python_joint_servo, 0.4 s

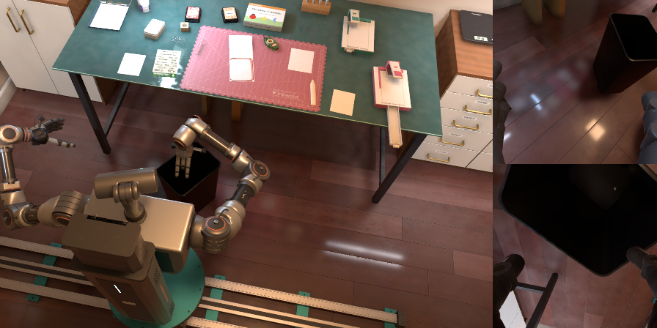R joints 67 19 -65 99 -119 99 63, 527 -18 493, 21 11 -97, -97 -9 -23, 99, tips 0 -59 145, 23 102 129, 0 58 147, -23 101 131. L joints -2 50 39 95 -80 93 -138, 466 496 599, 54 -65 -53, -72 -69 11, 126, tips 0 76 145, 23 -74 147, 0 -74 147, -23 -74 147. Torso joints 238. Base. Camera -468 -395 2140, 52 5 -85, 17 -98 5
right.servo_j([1.174, 0.335, -1.126, 1.727, -2.085, 1.732, 1.103])
right.gripper.move(0.099)
right.move_thumb(0.000, -0.059, 0.145)
right.move_index(0.023, 0.102, 0.129)
right.move_middle(0.000, 0.058, 0.147)
right.move_ring(-0.023, 0.101, 0.131)
left.servo_j([-0.041, 0.868, 0.681, 1.664, -1.394, 1.626, -2.413])
left.gripper.move(0.126)
left.move_thumb(0.000, 0.076, 0.145)
left.move_index(0.023, -0.074, 0.147)
left.move_middle(0.000, -0.074, 0.147)
left.move_ring(-0.023, -0.074, 0.147)
torso.move(0.238)
base.move(0.000, 0.000, 0.000)

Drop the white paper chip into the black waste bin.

right.servo_j([1.224, 0.429, -1.045, 2.013, -2.130, 1.723, 1.237])
right.move_ring(-0.023, 0.103, 0.128)
